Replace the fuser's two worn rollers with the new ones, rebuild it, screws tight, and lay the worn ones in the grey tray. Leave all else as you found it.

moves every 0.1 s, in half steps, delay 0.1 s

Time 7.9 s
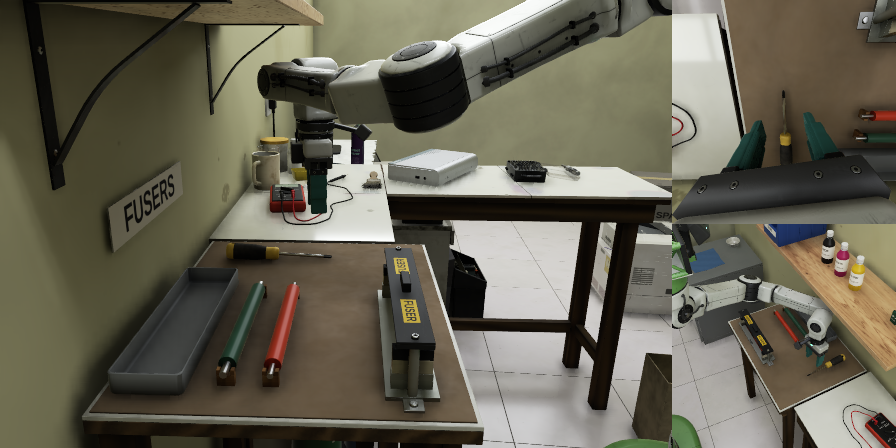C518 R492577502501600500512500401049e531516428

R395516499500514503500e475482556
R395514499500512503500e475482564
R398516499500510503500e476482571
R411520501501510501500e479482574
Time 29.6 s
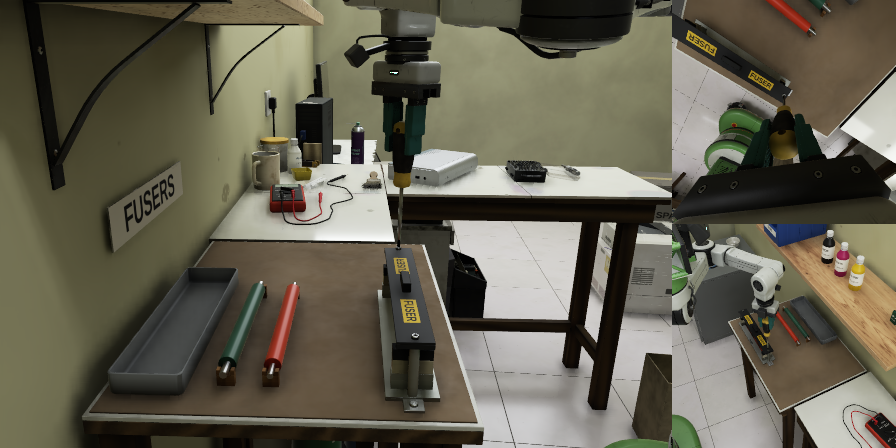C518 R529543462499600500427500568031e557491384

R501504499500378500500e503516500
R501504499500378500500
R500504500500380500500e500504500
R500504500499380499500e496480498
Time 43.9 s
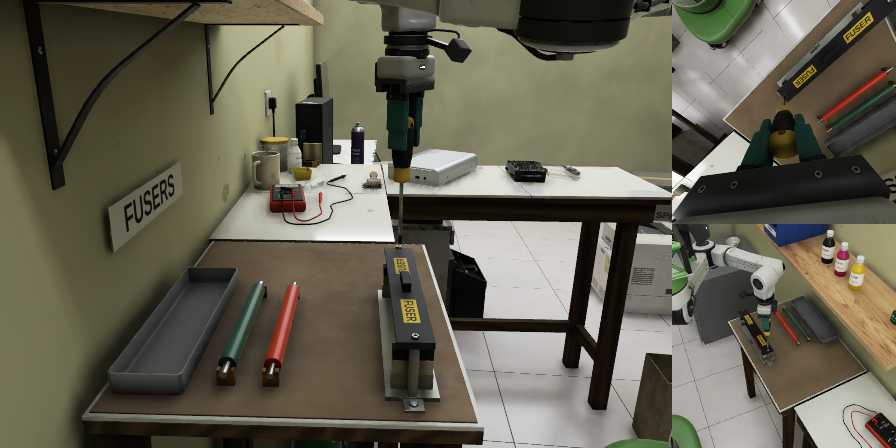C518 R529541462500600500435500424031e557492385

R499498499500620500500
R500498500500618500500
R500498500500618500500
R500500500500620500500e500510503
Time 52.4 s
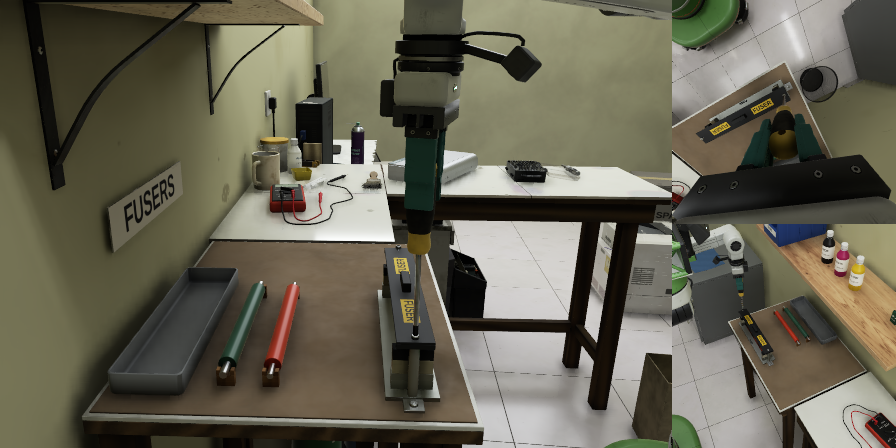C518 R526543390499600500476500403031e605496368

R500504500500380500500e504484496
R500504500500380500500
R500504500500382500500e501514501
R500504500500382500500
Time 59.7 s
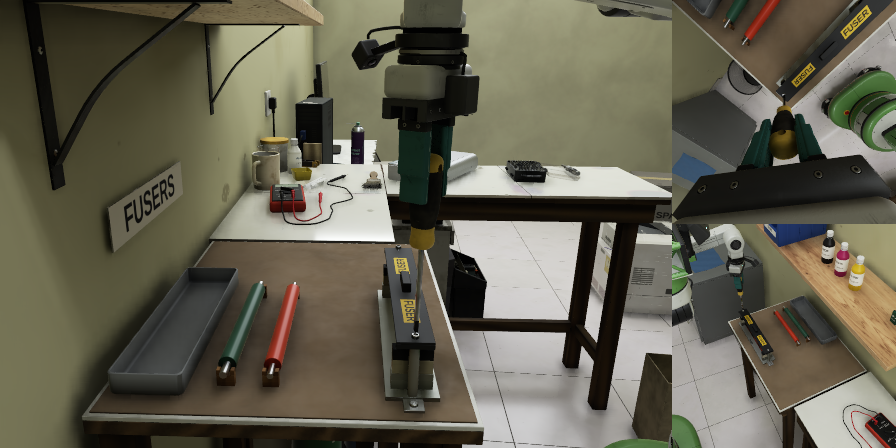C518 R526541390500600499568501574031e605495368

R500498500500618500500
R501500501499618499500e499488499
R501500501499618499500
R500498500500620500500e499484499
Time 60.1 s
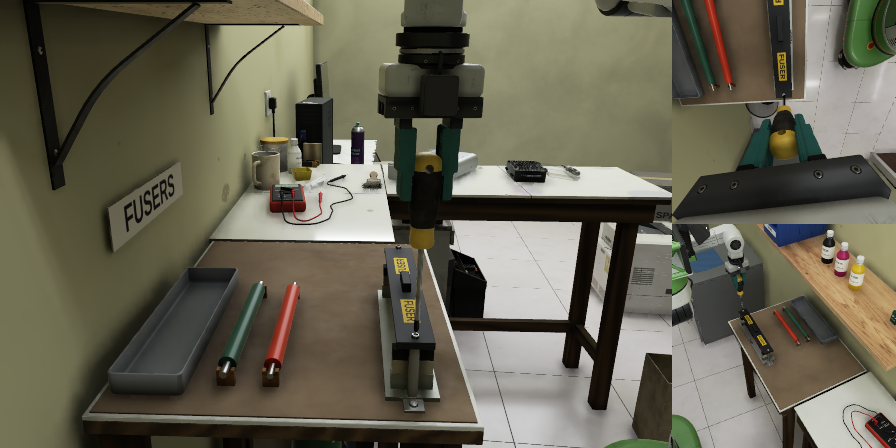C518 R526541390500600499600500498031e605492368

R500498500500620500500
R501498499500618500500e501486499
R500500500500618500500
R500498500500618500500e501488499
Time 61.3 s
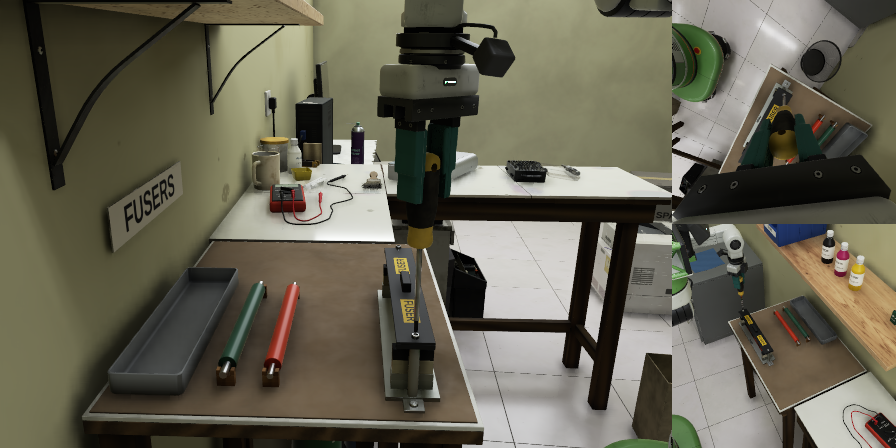C518 R526541390499600500415499448031e606486367

R500500500500620500500
R500500500500620500500e500494500
R500502500500610500500
R500506500499570501500
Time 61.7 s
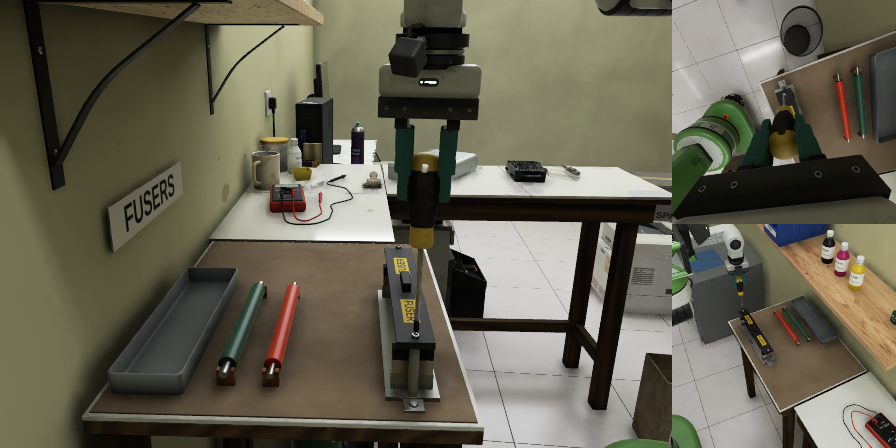C518 R526541390500600500405500530031e605485367

R501512501500520500500
R501510501500458500500e500502500
R500504500500410500500e500504500
R500504500500386500500
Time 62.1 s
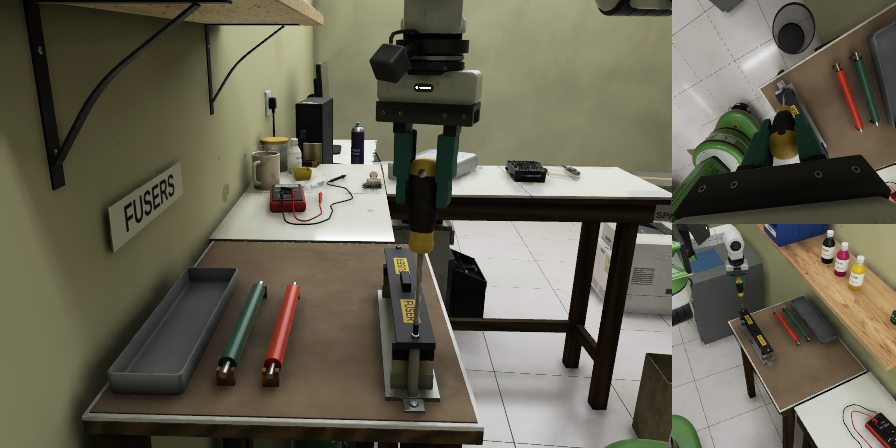C518 R526543390499600500404500530031e606485367

R500504500500380500500e503510500
R500504500500380500500
R500504500500378500500e500506500
R500504500500378500500
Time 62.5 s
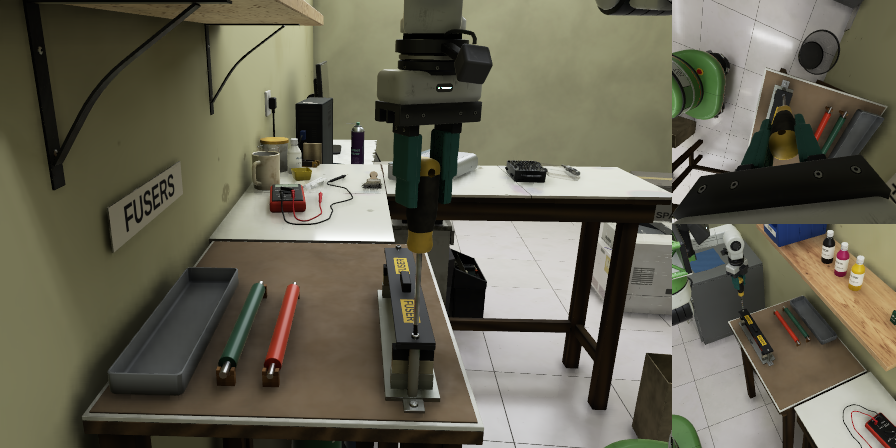C518 R526543390500600500414500448031e605487367

R503504500500378500500
R503504500500380500500e501512501
R500504500500380500500
R500504500500380500500e499510501
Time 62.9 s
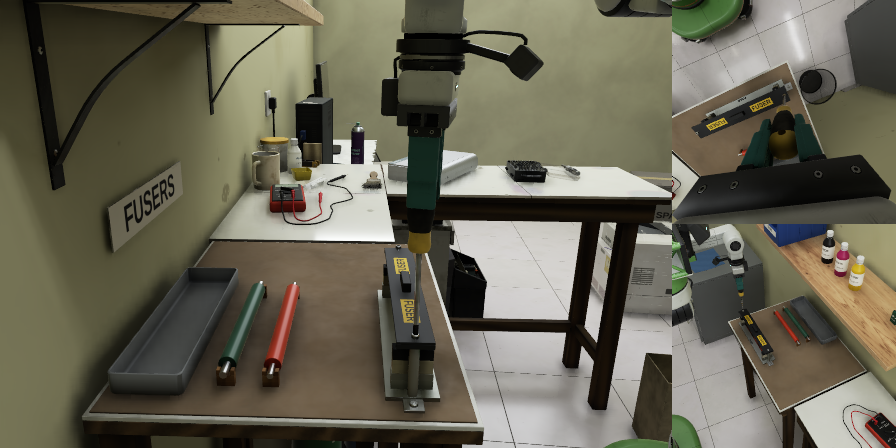C518 R526543390499600500483500401031e606489367

R500504500500378500500
R500504500500378500500e499512501
R500504500500378500500
R500504500500380500500e501516501
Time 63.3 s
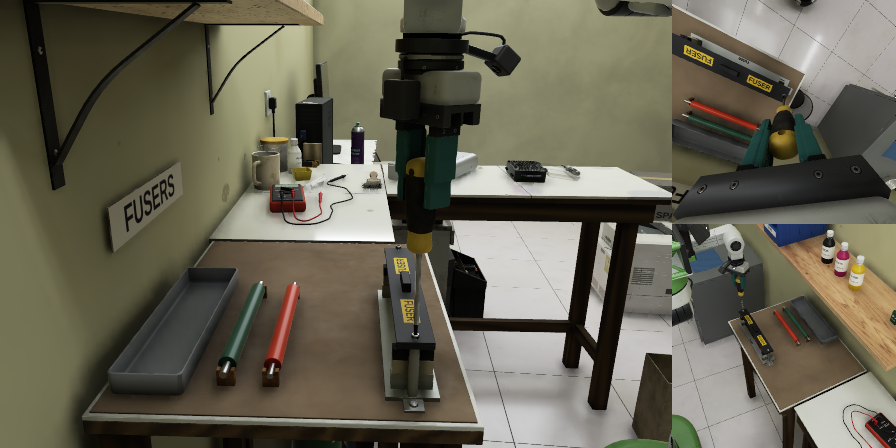C518 R526542390499600500564500423031e605491368

R501504499501380501500
R500504500501378501500e500516503
R500504500500378500500
R500504500500380500500e497516503
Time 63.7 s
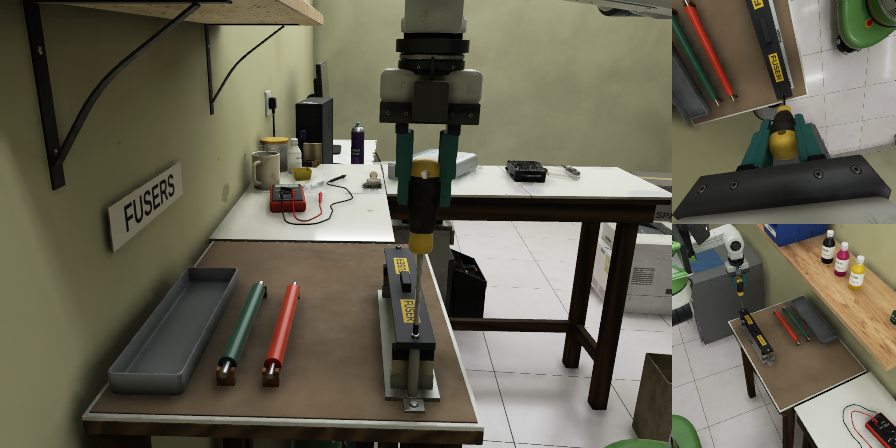C518 R526542390499600500600501498031e605494368

R500504500501380501500
R501504501501378501500e501522504
R500504500500386500500
R500504500500426500500
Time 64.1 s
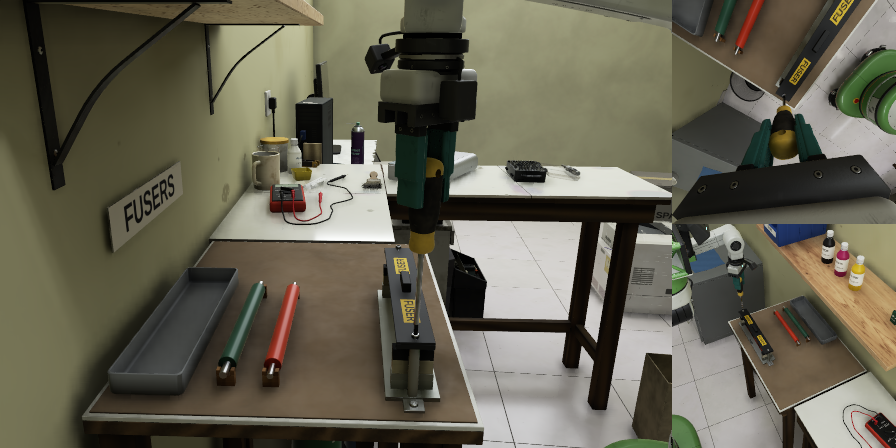C518 R526542390499600499568501574031e605498369

hold
R501504501500494500500
hold
hold
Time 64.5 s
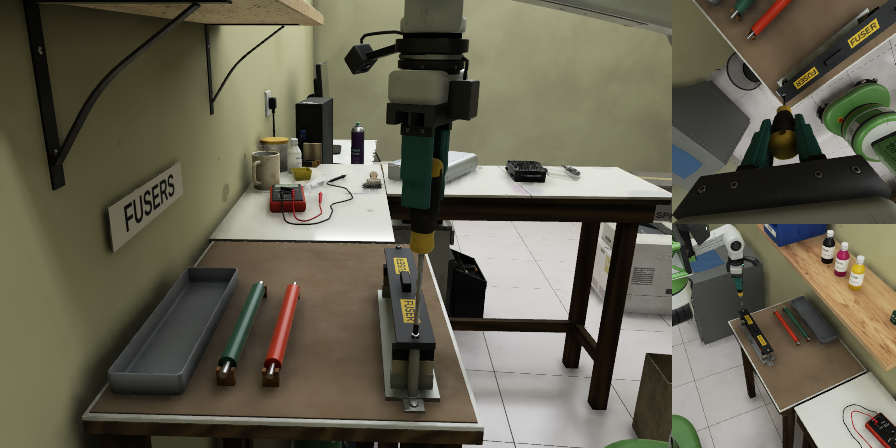C518 R526542390499600499550501587031e604499369

R500496500
R500490500500506500500
R500488500500546500500e497482497
R500492500500590500500e502478496
R500498500500614500500e502478496
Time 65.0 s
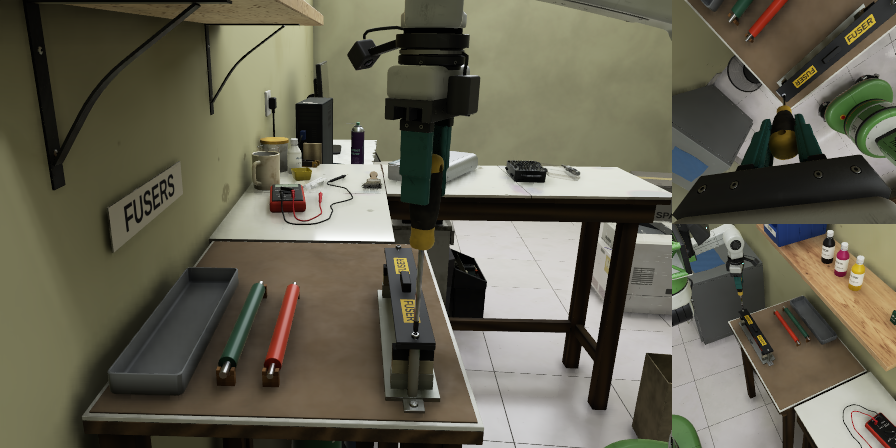C518 R526541390499600500561501580031e605498369

R501500501500618500500
R501500501499618499500e500482497
R500498500499618499500
R500498500500620500500e499484499
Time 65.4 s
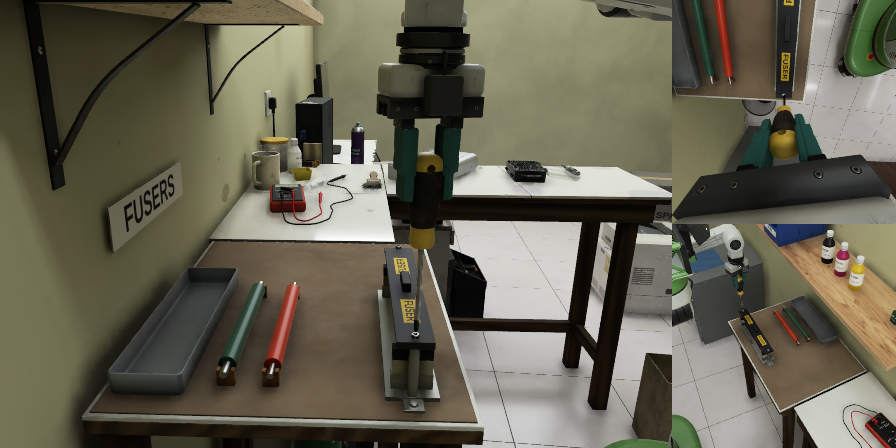C518 R526541390500600500600501509031e605494368

R501500501500620500500
R501498501500618500500e503484497
R500498500500618500500
R501498499499618499500
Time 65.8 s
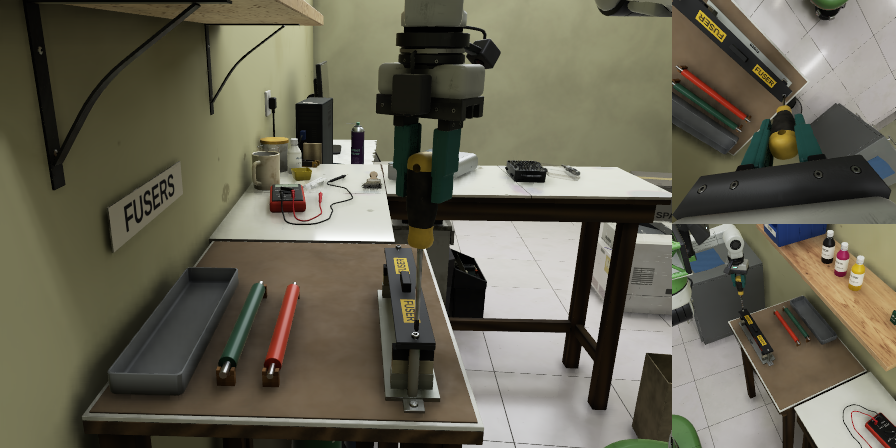C518 R526541390499600500572500430031e605491368

R501500499499620499500e503484497
R500500500500620500500
R500498500500618500500
R500498500500618500500e501490499
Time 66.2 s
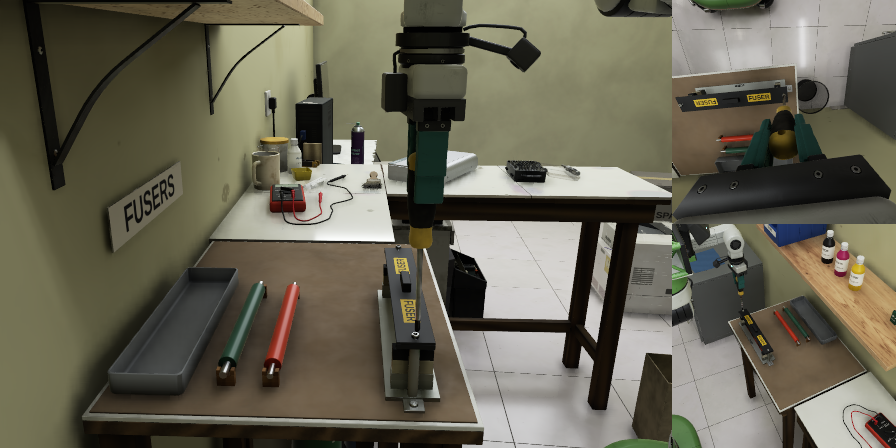C518 R526541390500600500494500400031e605489367

R500498500499620501500
R500500500499620501500e504488499
R500500500500618500500
R500498500499618499500
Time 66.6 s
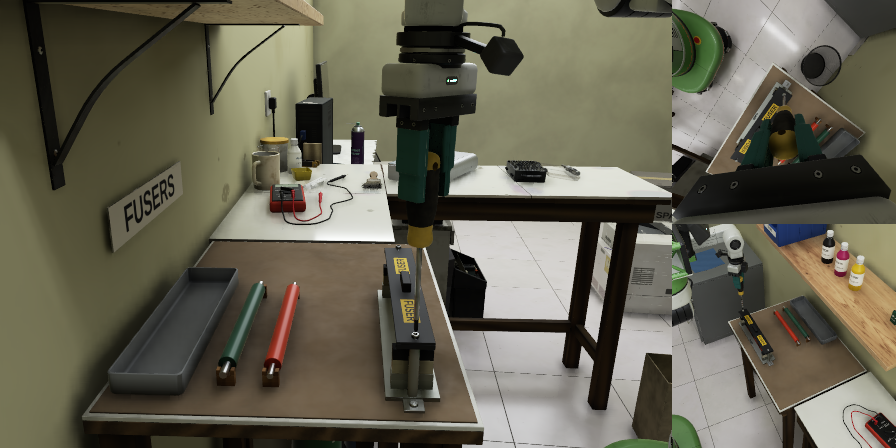C518 R526541390499600500421499439031e606487367

R500498500499618499500e497494500
R500498500500620500500
R500500500500612500500e501488499
R500508500500572500500
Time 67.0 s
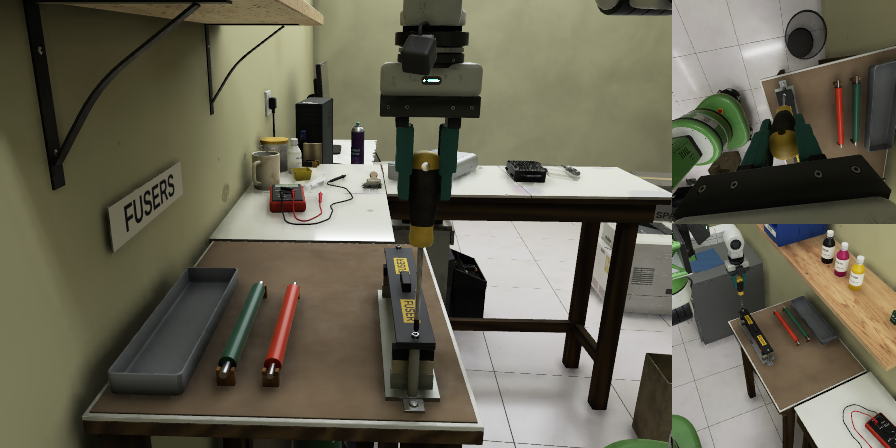C518 R526541390500600500402500520031e605486367

R500512500500520500500
R500510500500456500500
R500504500500408500500
R500504500500386500500e503510500
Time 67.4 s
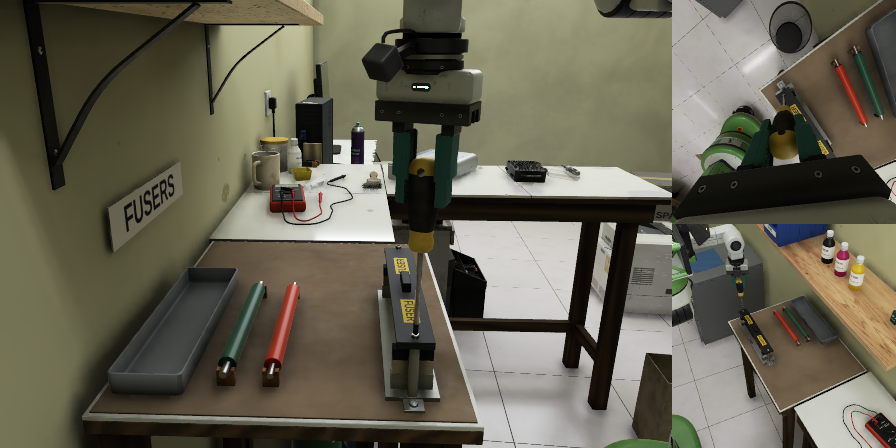C518 R526542390500600500408500538031e605486367

R500504500501380501500
R501504501500380500500
R500504500500380500500e503510500
R500504500500378500500
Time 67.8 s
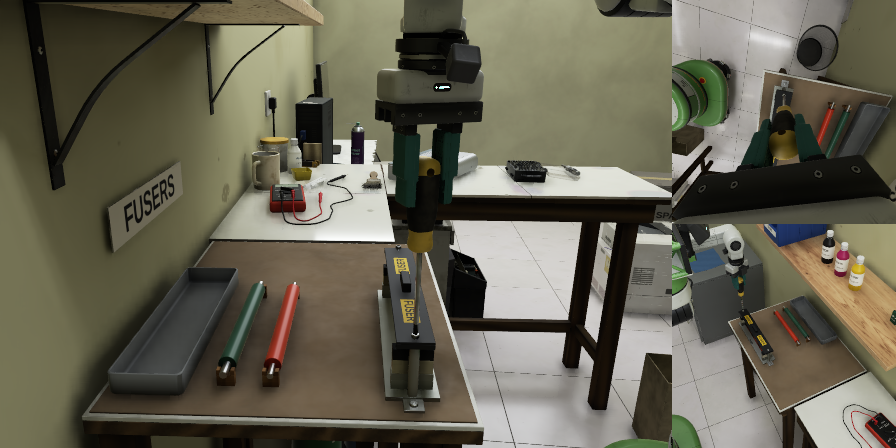C518 R526542390500600500409500458031e605488367

R501504499500378500500
R501504501500378500500e501514501
R501504501500380500500
R500504500500380500500e499510501
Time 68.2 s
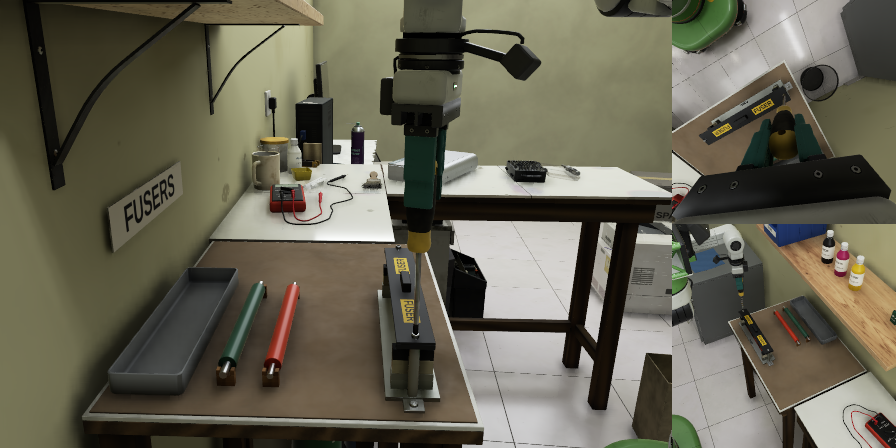C518 R526542390499600500473500404031e605490367

R500504500500378500500
R501504499501378501500
R500504500500380500500e501516501
R500504500500380500500
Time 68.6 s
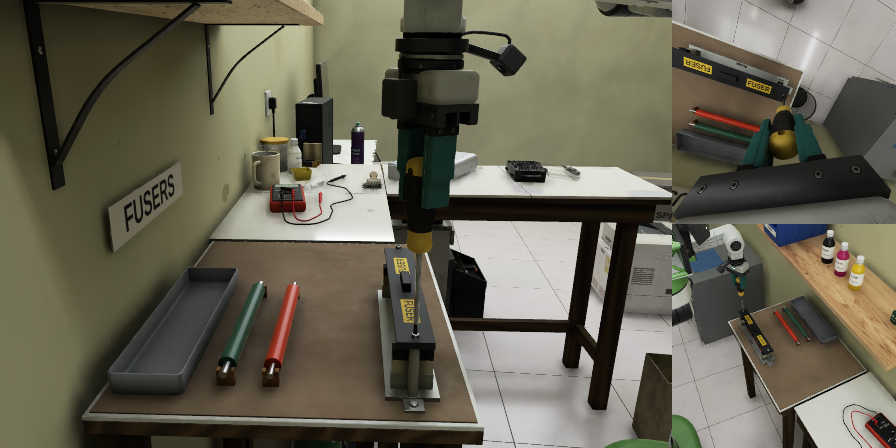C518 R526542390499600500555500416031e605493368

R500504500501378499500e497514503
R500504500501378501500
R501504501501380501500e503500500
R501504501500380500500e500484497
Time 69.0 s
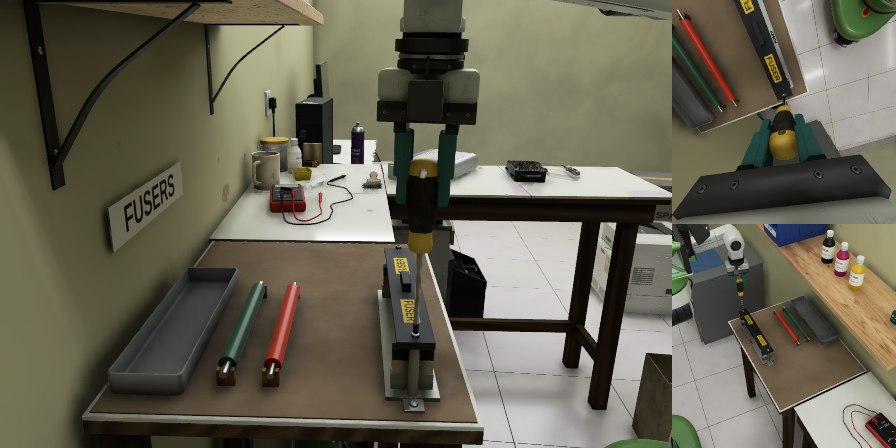C518 R526542390499600500599501487031e605496368

R500504500500378500500
R500504500503378500500e497512503
R500504500501386501500
R501504501500426500500
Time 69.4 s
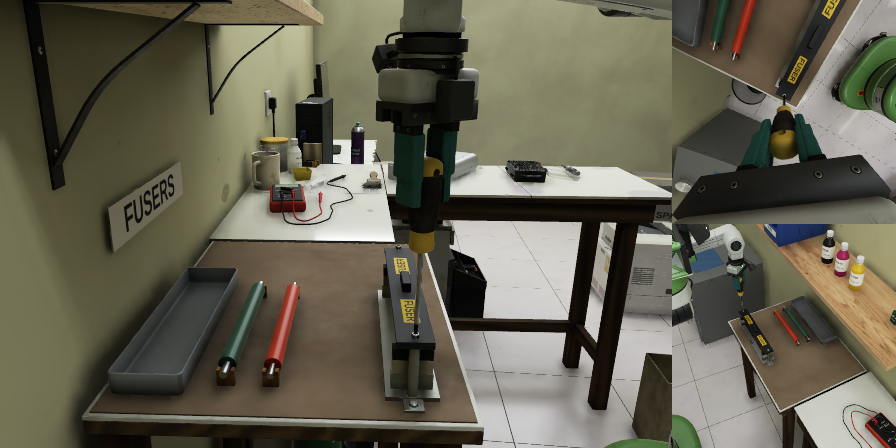C518 R526542390500600500575501566031e605495368

hold
R500504500
hold
hold
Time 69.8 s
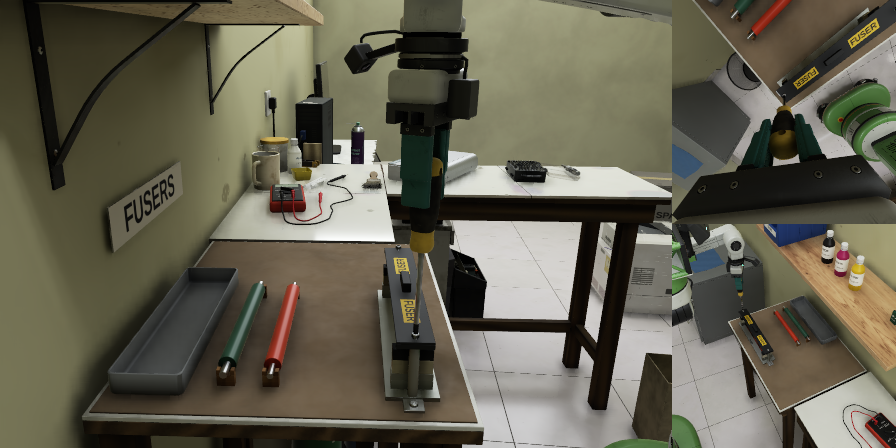C518 R526542390500600499550501587031e605496368

R501496501
R501490501500506500500
R500488500500546500500e500484497
R500494500500590500500e500480497
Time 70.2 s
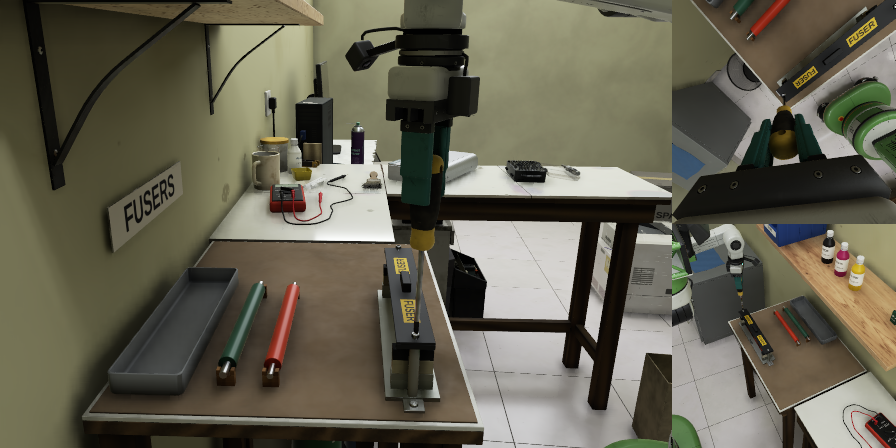C518 R526541390500600500554501584031e605496368

R500498500500614500500
R501498501500618500500e501488499
R501498501500618500500
R500500500499618499500e500484497
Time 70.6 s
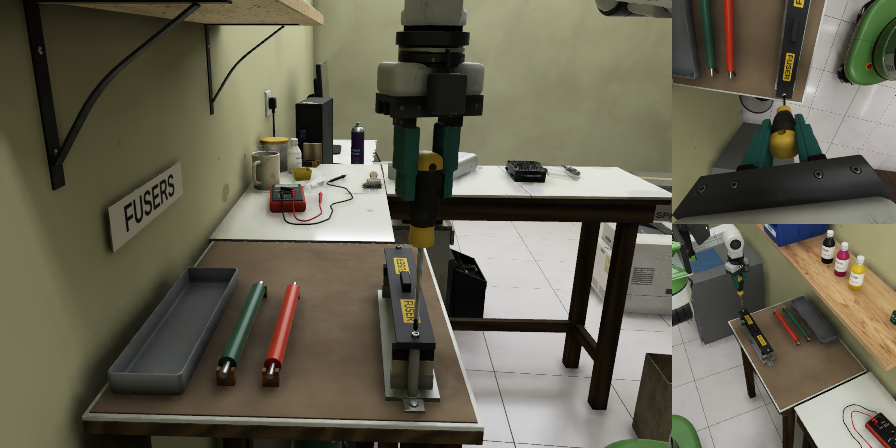C518 R526541390499600500598501519031e605493368

R500500500499618499500
R500498500500620500500e503482497
R500498500500620500500
R501500499500618500500
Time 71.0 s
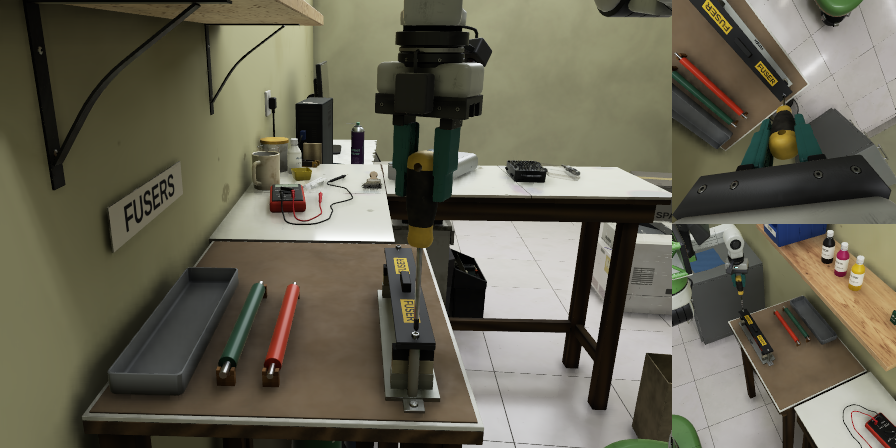C518 R526541390499600500579500438031e605490367

R500500500499618499500e499488499
R500498500499618499500
R500498500500620500500
R501500501500620500500e504492499
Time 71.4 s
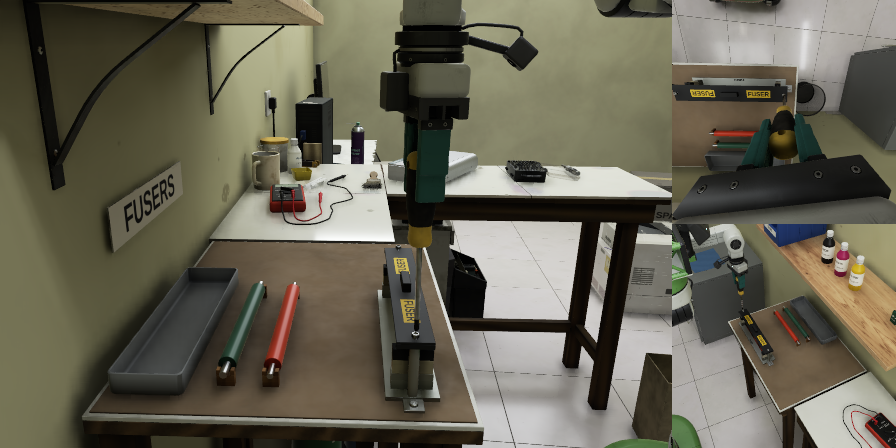C518 R526541390500600500505500400031e605488367

R501498499500618500500
R500498500500618500500e501486499
R500500500500618500500
R500498500499620501500
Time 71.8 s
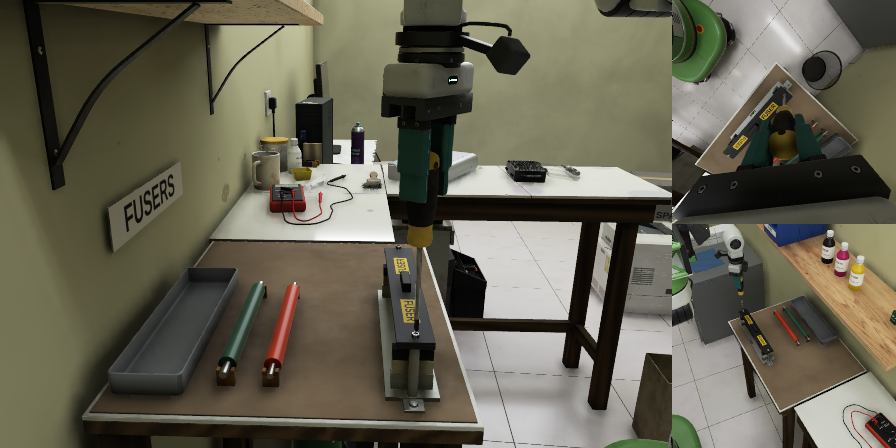C518 R526541390500600500428500431031e605486367

R500498500499620501500e500492500
R500498500500618500500
R500500500499618499500e501492499
R500502500500612500500
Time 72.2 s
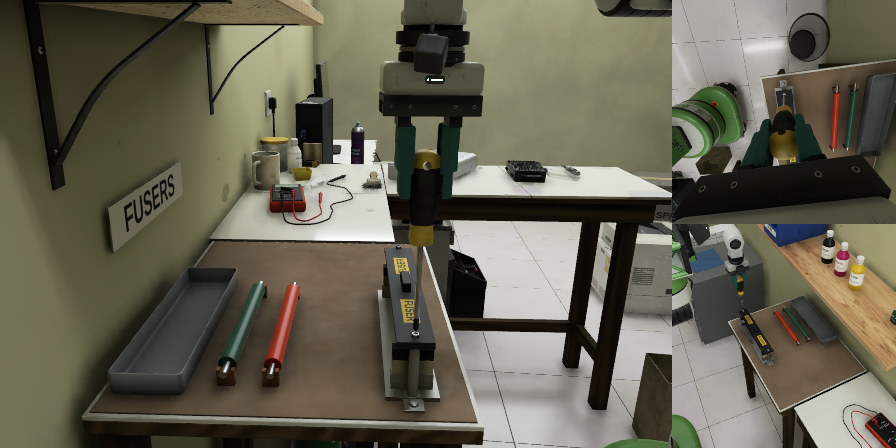C518 R526541390500600500400500509031e605485367

R500506500500572500500
R500512500500520500500
R500510500500458500500e500502500
R500504500500410500500e500502500
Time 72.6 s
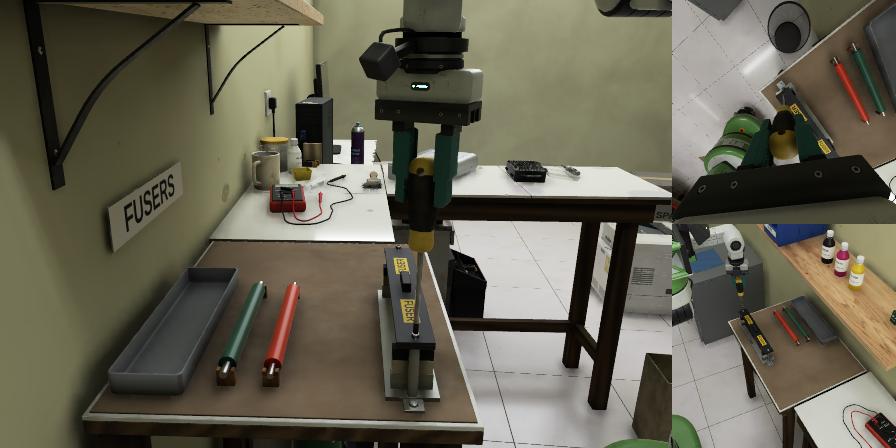C518 R526542390500600500411500545031e605485367

R500504500500384500500
R501504501500380500500
R501504501500380500500e503510500
R501504499500378500500
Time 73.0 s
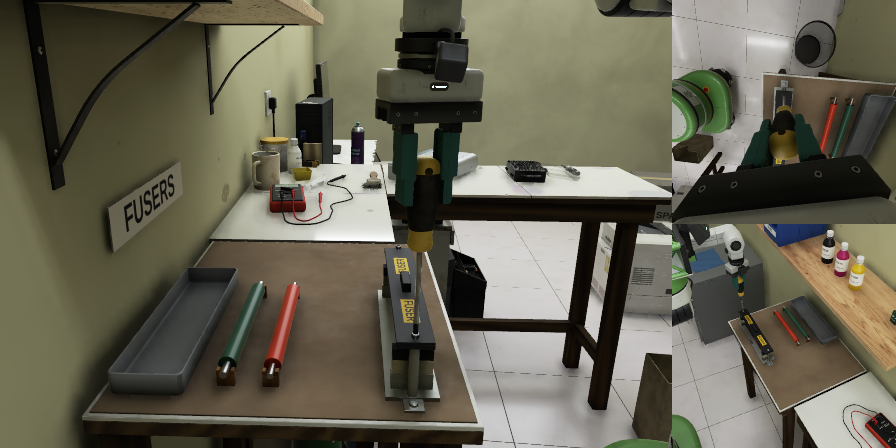C518 R526542390500600500405500468031e605487367

R500504500500378500500e503510500
R500504500500378500500
R501504501500380500500e503508500
R500504500500380500500
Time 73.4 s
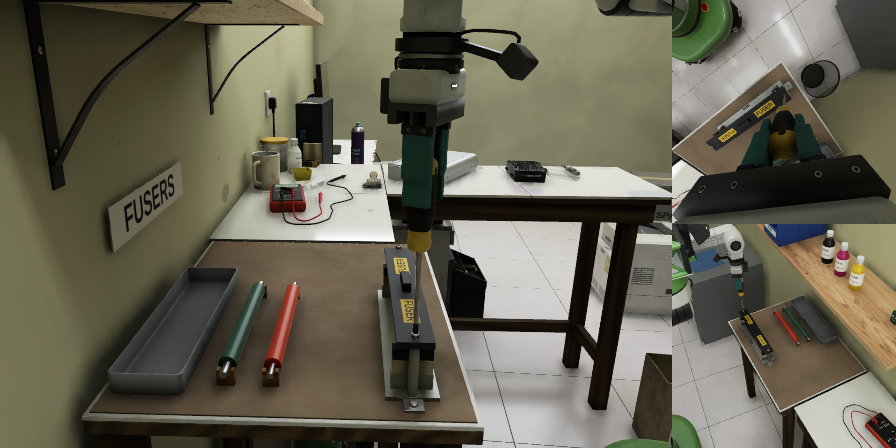C518 R526542390500600500463500407031e605488367

R501504499500380500500
R500504500500378500500e501516501
R503504500500378500500
R500504500500378500500e503510500
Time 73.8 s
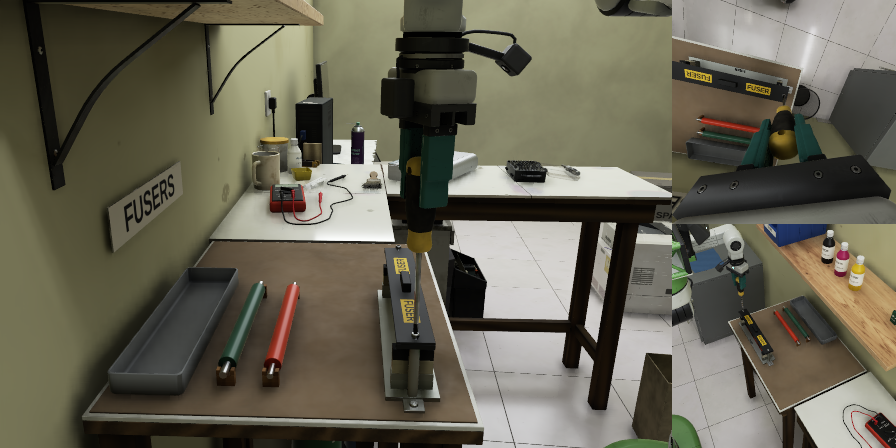C518 R526542390499600500546500411031e605491367

R500504500500380500500
R500504500500380500500
R500504500500378500500e500520503
R501504499501378501500
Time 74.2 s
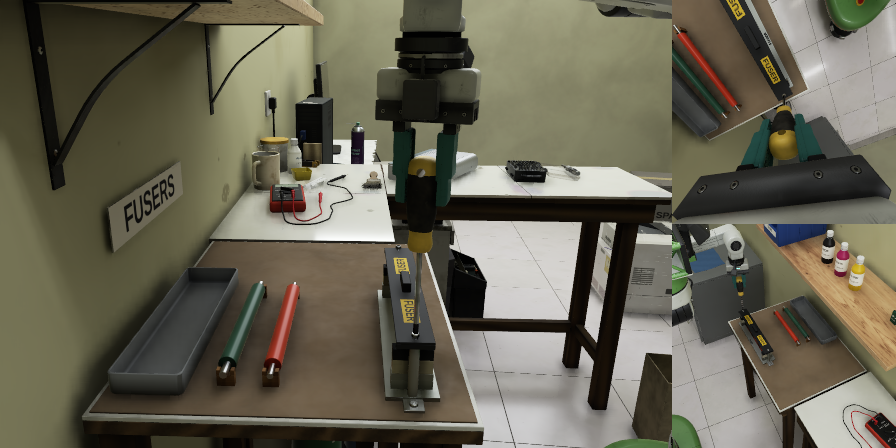C518 R526542390500600499597500476031e605493368

R500504500501380501500e500516503
R500504500500380500500
R500504500500378500500e500516503
R500504500501386501500
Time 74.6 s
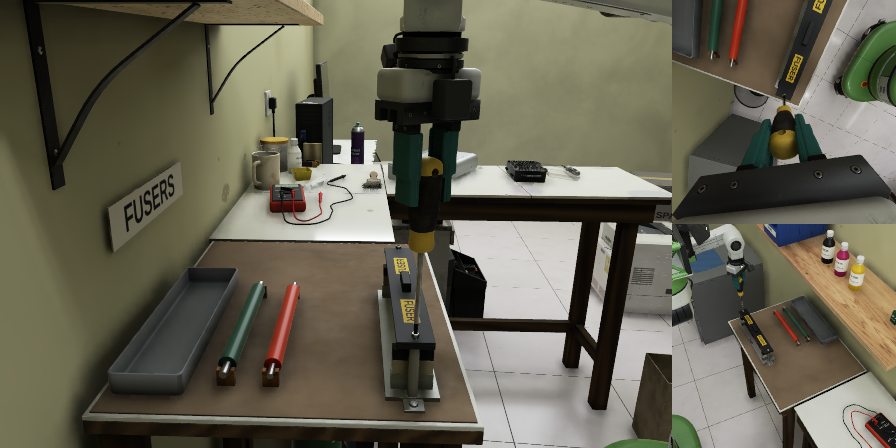C518 R526542390500600499582501558031e605497368

R501504501500426500500
R500504500500470500500
R500504500
hold
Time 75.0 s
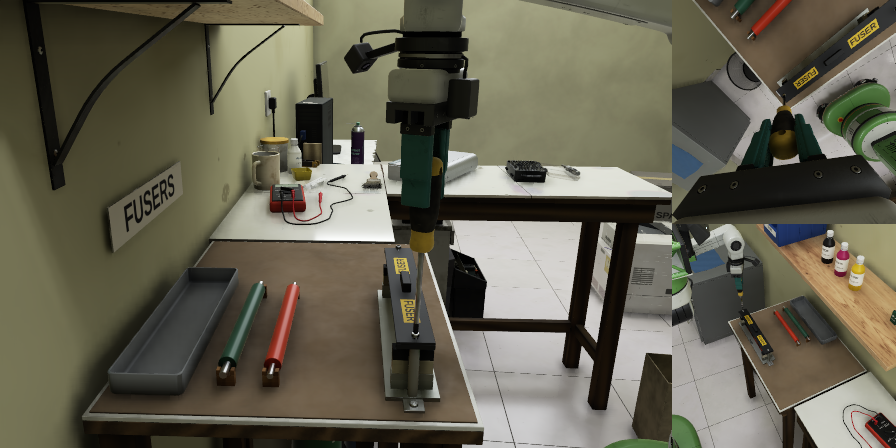C518 R526542390499600500550501587031e604499369

hold
R501496501
R501490501500508500500
R500488500500548500500e500470494
R500492500500590500500e505448490
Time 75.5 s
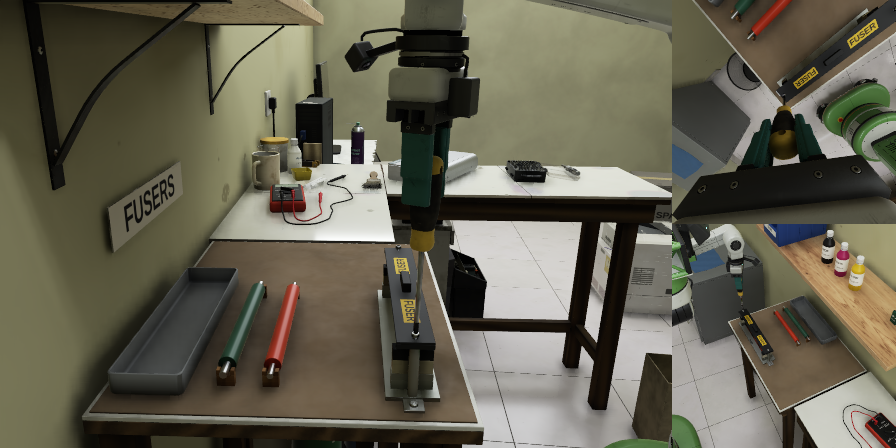C518 R526541390499600500552501586031e605499369

R500498500500612500500e505458493
R501498501500618500500
R500500500500618500500e499484499
R500498500499618499500
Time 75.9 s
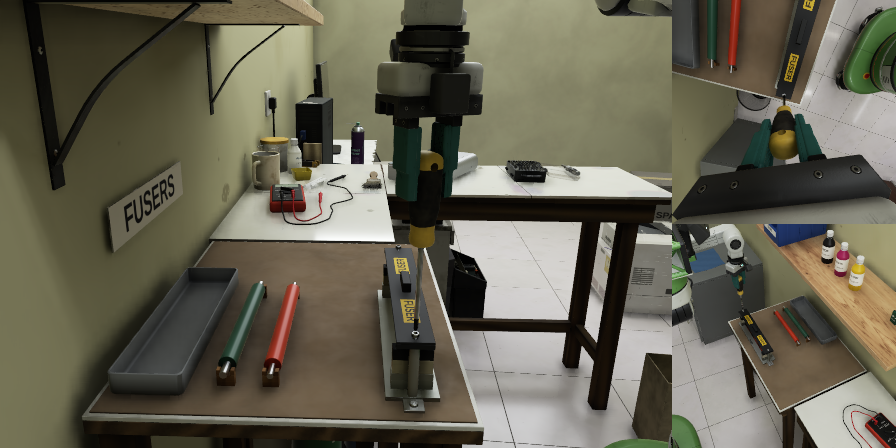C518 R526541390499600500596501529031e605491368

R500498500499618499500
R501500501500620500500e501488499
R501500499500620500500
R501498499500618500500
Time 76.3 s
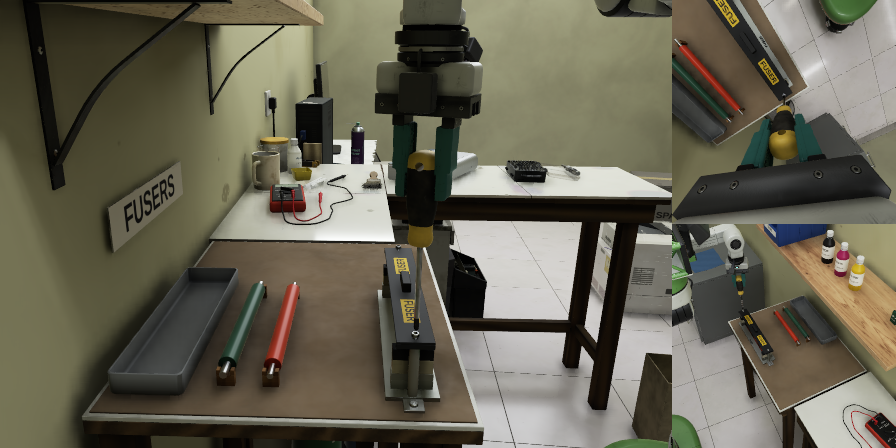C518 R526541390500600500585500447031e605489367

R500498500500618500500e500492500
R500500500500618500500
R500500500497620500500e501488499
R501500501497620500500
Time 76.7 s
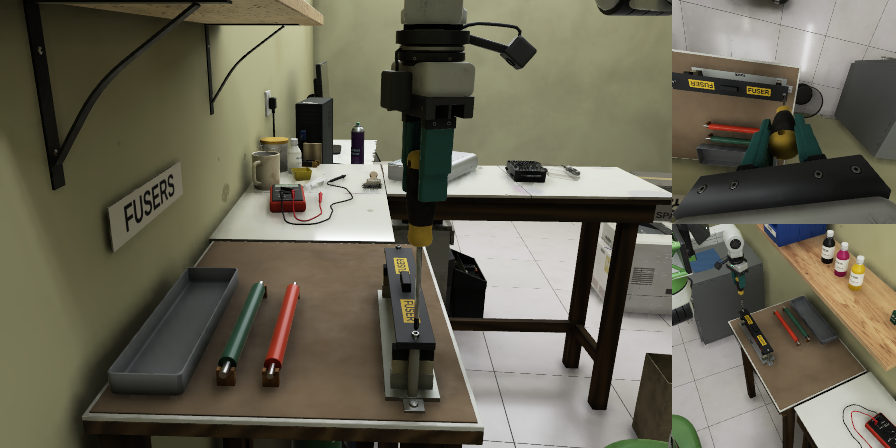C518 R526541390500600500516500401031e605487367

R501496501500618500500e501488499
R500498500500618500500
R499500499500618500500e497492500
R500500500499620499500
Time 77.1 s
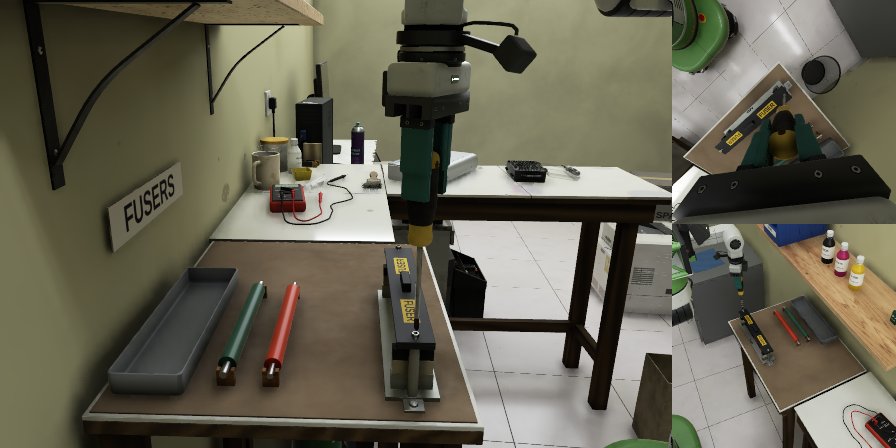C518 R526541390499600500436499423031e606485367

R500498500499620499500e497492500
R500498500500618500500
R500498500500618500500e504490499
R500502500500612500500
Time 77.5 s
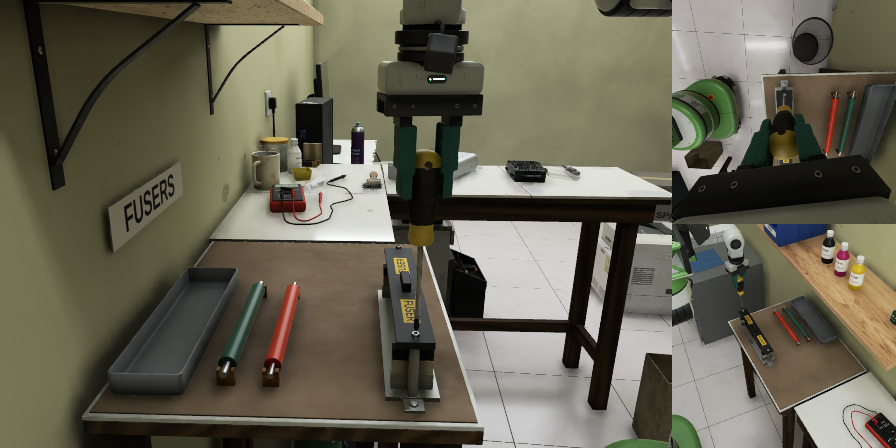C518 R526541390500600500400500499031e605484367

R500506500500572500500
R500512500500520500500
R500508500500460500500
R500502500500414500500e500504500
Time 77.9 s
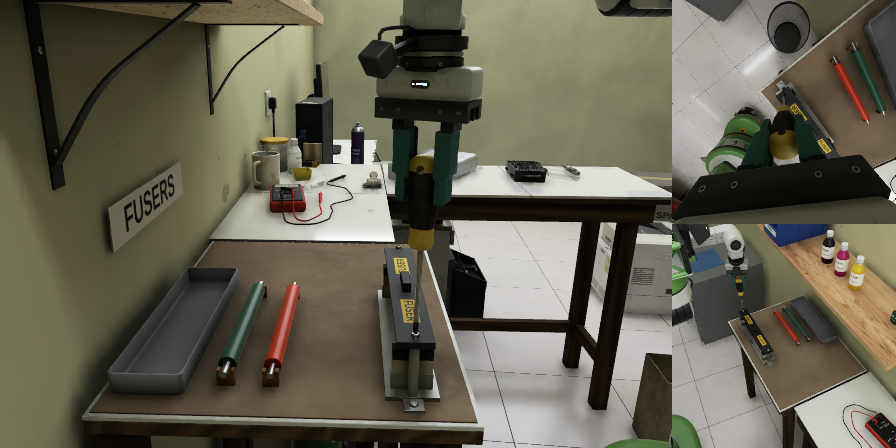C518 R526542390500600500412500548031e605484367

R500502500500390500500
R501502501500384500500e503508500
R501502501500384500500
R501502499500386500500e503508500
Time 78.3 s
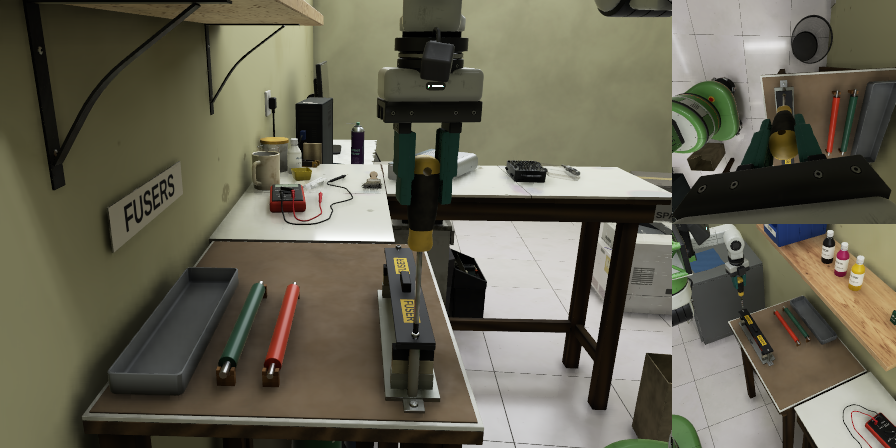C518 R526542390500600500402500481031e605485367

R500502500500386500500
R500502500500386500500e500506500
R501502501500386500500
R501502499500386500500e503508500
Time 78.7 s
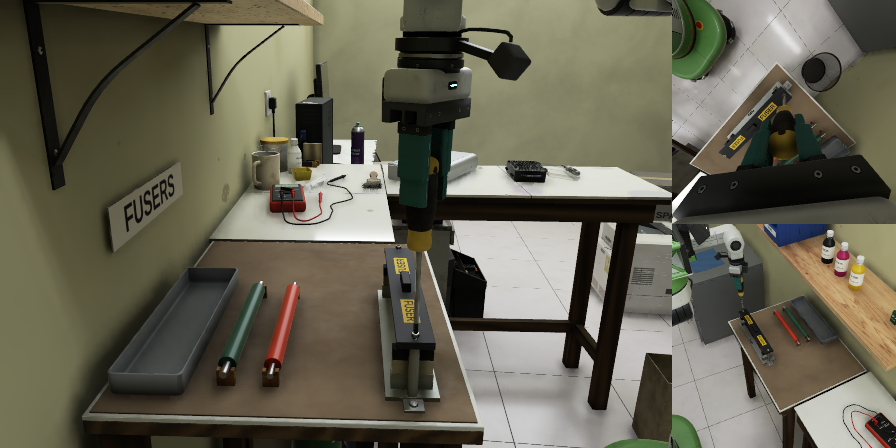C518 R526542390500600500447500415031e605487367

R500502500500384500500
R500502500500384500500e500506500
R501502501500386500500
R500502500500386500500
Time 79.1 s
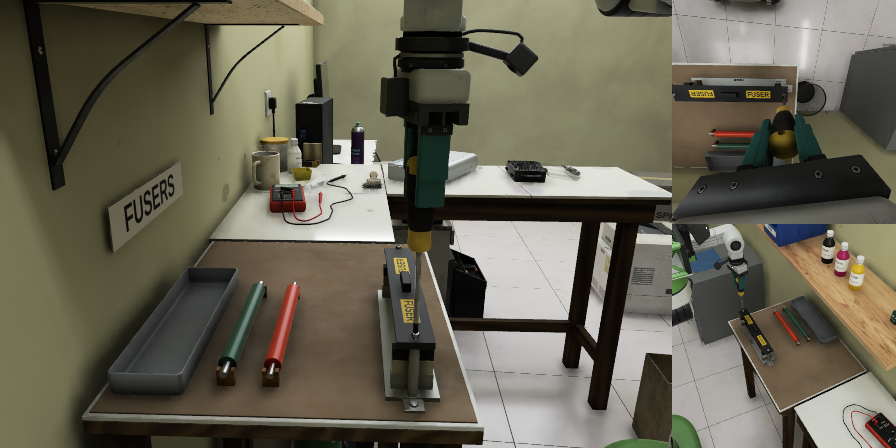C518 R526542390500600500526500403031e605489367

R500502500500386500500e501516501
R500502500500386500500e501512501
R500502500501384501500
R500502500501384501500e501512501
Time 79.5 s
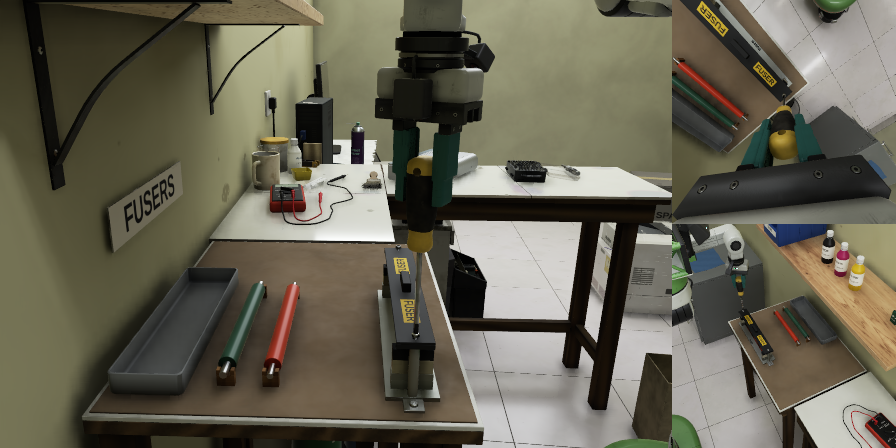C518 R526542390499600499588500452031e605491368

R500502500500386500500
R501502501500386500500
R500502500500386500500e501514501
R500502500501394501500
